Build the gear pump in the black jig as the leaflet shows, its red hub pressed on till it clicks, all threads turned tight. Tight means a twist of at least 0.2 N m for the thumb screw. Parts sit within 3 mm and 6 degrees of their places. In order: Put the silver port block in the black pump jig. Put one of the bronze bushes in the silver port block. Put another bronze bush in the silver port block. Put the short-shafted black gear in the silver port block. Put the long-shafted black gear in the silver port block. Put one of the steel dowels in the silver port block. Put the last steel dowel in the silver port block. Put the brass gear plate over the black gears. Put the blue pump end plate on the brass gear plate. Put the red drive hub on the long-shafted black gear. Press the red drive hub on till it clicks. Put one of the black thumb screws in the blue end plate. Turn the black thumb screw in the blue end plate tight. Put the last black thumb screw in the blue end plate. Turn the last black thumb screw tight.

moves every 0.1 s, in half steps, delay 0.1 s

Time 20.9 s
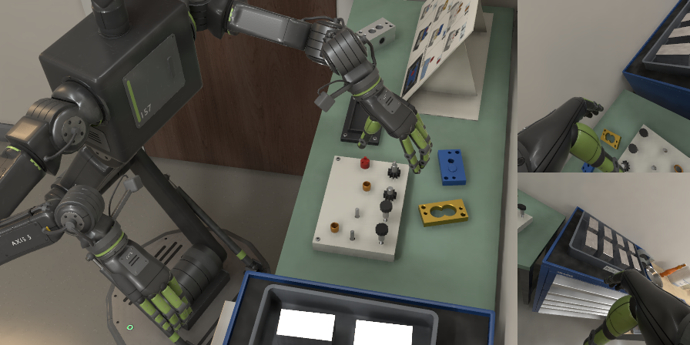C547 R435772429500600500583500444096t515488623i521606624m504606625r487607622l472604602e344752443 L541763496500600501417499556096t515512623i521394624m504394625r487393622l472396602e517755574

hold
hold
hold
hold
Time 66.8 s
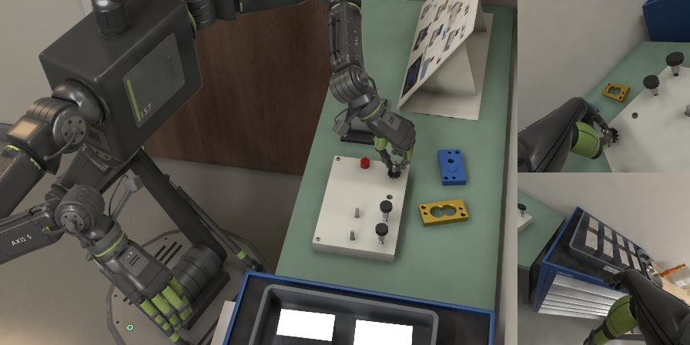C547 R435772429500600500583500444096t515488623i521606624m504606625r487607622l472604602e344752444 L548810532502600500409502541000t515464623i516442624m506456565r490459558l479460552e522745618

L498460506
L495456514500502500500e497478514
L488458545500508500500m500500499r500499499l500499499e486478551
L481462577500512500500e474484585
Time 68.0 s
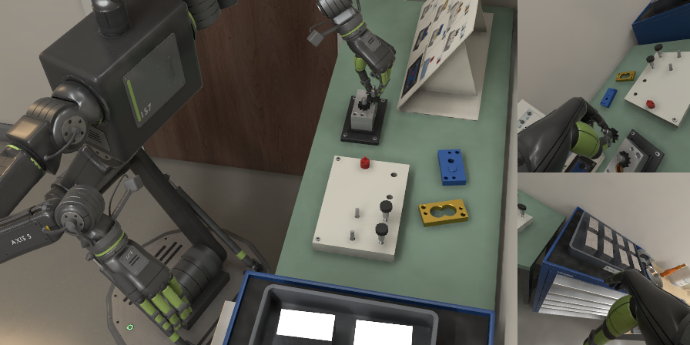C547 R435772429500600500583500444096t515488623i521606624m504606625r487607622l472604602e343751444 L539788577502600498423503564000t515464623i516442625m506455562r490458556l478458551e493744666

L490540548502508502500
L497544518
L500528502
L500508500500500500500
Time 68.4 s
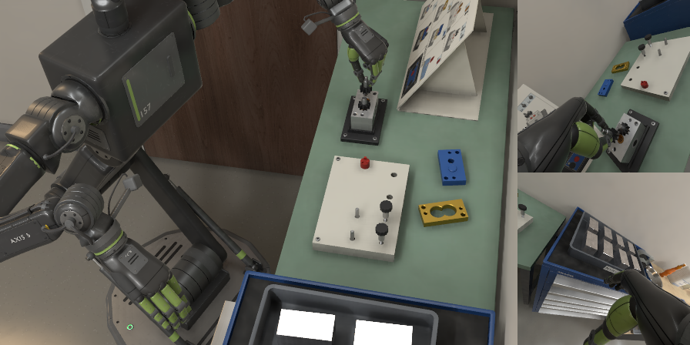C547 R435772430500600499583500444096t515488623i521606624m504606625r487607622l472604602e343751444 L537795584501600499426502567000t515464623i516442625m506455562r490458556l478458551e487745670

hold
L498498500
hold
L498502500498498498500
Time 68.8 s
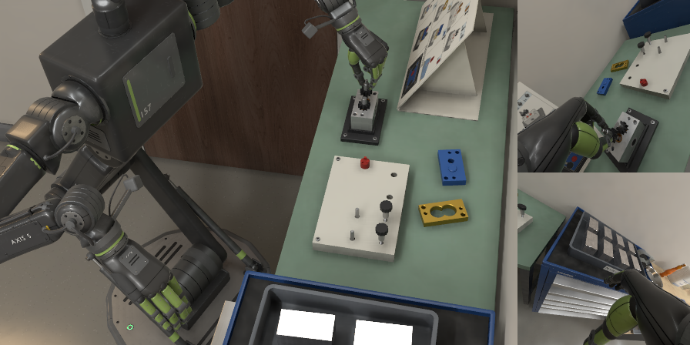C547 R435772429500600500583500444096t515488623i521606624m504606625r487607622l472604602e343751444 L537796584501600499426502567000t515464623i516442625m506455562r490458556l478458551e487745670

L498504502494494498500
L496508502
L498510502
L500514500
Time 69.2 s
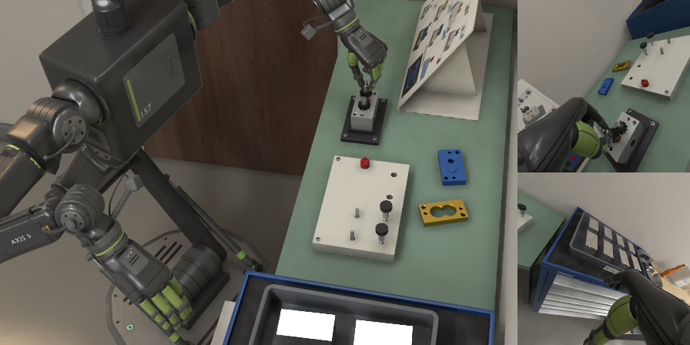C547 R435772429500600500583500444096t515488623i521606624m504606625r487607622l472604602e343751444 L537798584502600496424504565000t515464623i516442625m506455562r490458556l478458551e485745671

L500516500
L500514500
L500510500
L500506500
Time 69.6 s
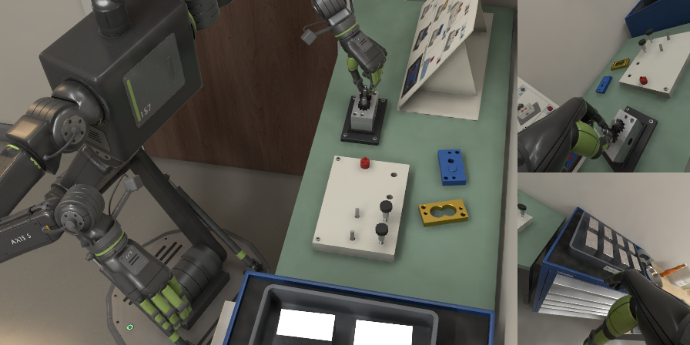C547 R435772429500600500583500444096t515488623i521606624m504606625r487607622l472604602e343751444 L537801584502600496424504565000t515464623i516442625m506455562r490458556l478458551e486745671

hold
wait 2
Lt501494498i501506498
Lt500501500i500501500
Lt500502500i500498500
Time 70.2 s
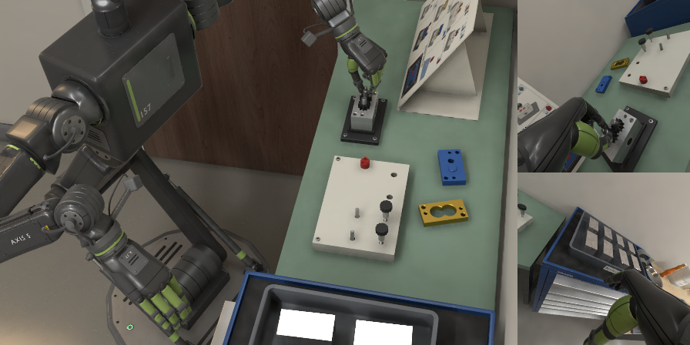C547 R435772429500600500583500444096t515488623i521606624m504606625r487607622l472604602e343751444 L537801584502600496424504565002t515465623i516441625m506455562r490458556l478458551e486745671

Lt500503500i500497500
hold
hold
L498492500t500502500i499498500m500501504r500500503l500502503
L498480500t500503501i499497501r500501504l500501503
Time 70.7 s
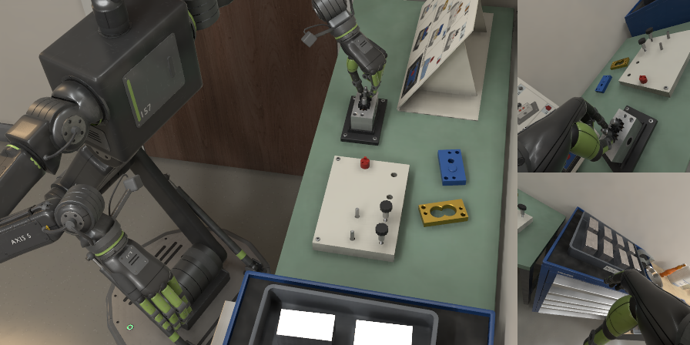C547 R435772429500600500583500444096t515488623i521606624m504606625r487607622l472604602e343751444 L537802584502600496424504565005t515467623i516439625m506455562r490458556l478458551e486745671

L500470500m500501508r500503504l501502506
L500466500t500502501m500500505r500501505l500501503
L498470492m500500503l500500503
L495472476m500500502r500499503l500500502
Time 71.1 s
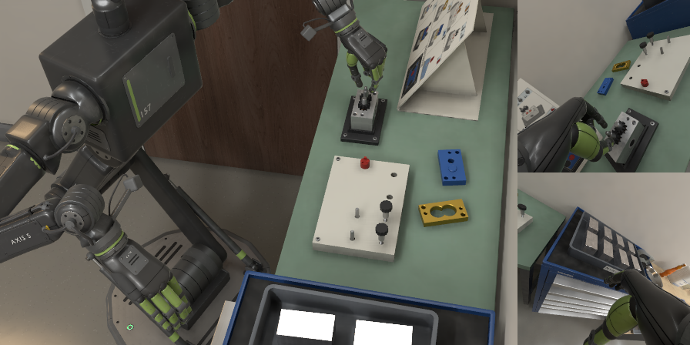C547 R435772429500600500583500444096t515488623i521606624m504606625r487607622l472604602e343751444 L537796584502600496424504565009t515471624i515435626m506457570r490460562l478460556e486745671

L494482450m500500502r500500502
L490496420502502500500m500500502r500500502l501500501
L488504402m500500502l501500501
L485506397500502500500m500500502r500500501e580482420
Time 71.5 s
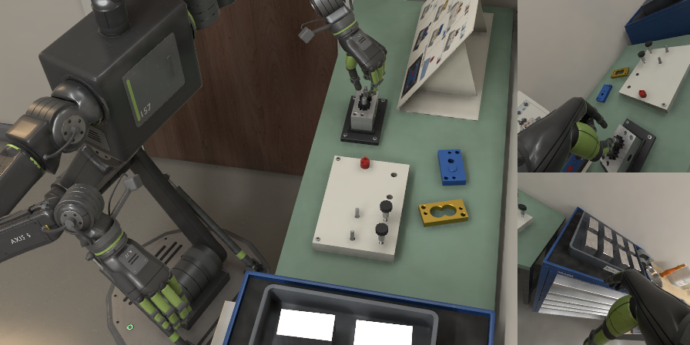C547 R435772429500600499583500444096t515488623i521606624m504606625r487607622l472604602e343751444 L535793568502600497425504566009t515471624i515436626m507457572r490459565l479460558e499743660

L485508399500502500500e574478417
L485506399m500499501l500501501
L483506401502502500500
L483506401
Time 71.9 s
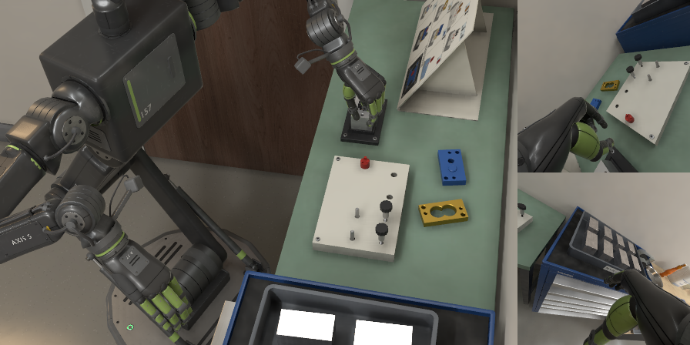C547 R435772429500600500583500444096t515488623i521606624m504606625r487607622l472604602e343751444 L532795548502600498425503567010t515471624i515436626m507457574r490459566l479461559e514740640

L483506401500502500500
L484506401500504500500
L484506401e527498395
L484506403e519498397
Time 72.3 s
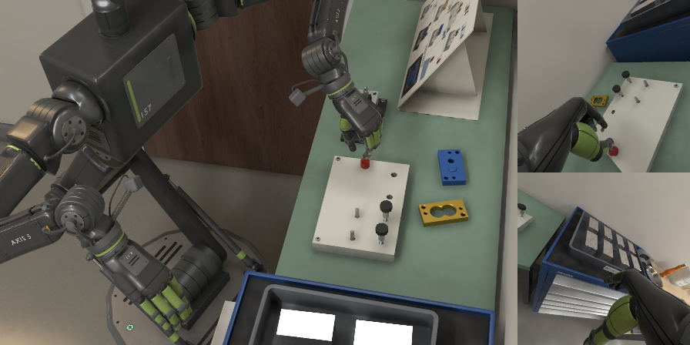C547 R435772429500600500583500444096t515488623i521606624m504606625r487607622l472604602e343751444 L529797526502600499427502568010t515471624i515436626m507456574r490459566l479461560e522739617

L484506403500502500500e511502397
L484506401e503504396
L484508403e495502398
L484506407498502500500
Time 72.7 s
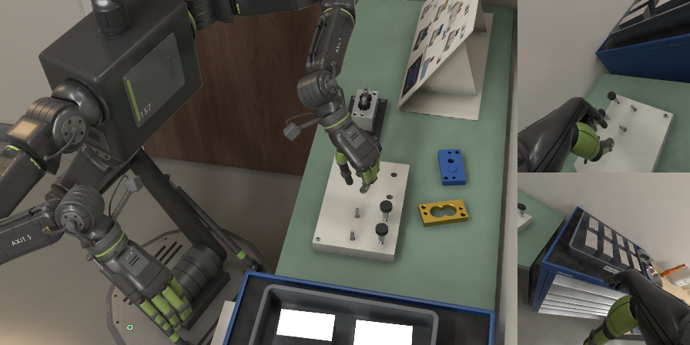C547 R435772429500600500583500444096t515488623i521606624m504606625r487607622l472604602e343751444 L525799504501600499428501569010t515471624i515436626m507456574r490459566l479461560e523739594

L487510425
L492520452
L497524478500502498500
hold
